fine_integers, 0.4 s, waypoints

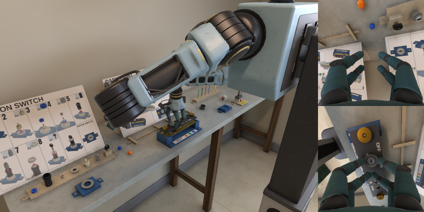R 426 -17 903, -1 -6 -100, 98 -22 0, 25, tips 18 -20 131, 19 21 131, -19 7 127, -19 -7 127. L 541 240 951, 52 -14 -84, 26 96 0, 31, tips 18 24 131, 19 -24 131, -19 -24 131, -19 24 131. Base. Camera -203 710 1454, 65 -63 -44, -69 -72 1
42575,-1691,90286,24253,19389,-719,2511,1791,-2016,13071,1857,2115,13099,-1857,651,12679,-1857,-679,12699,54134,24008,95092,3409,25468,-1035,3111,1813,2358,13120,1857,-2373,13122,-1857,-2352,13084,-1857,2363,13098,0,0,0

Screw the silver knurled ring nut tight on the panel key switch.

41326,-506,90234,30853,5250,-928,1102,1817,-914,12700,1857,403,12516,-1857,316,12565,-1857,-470,12611,54163,24078,95053,3476,25454,-1026,3136,1813,2344,13118,1857,-2420,13121,-1857,-2233,13070,-1857,2370,13092,2,-40,1
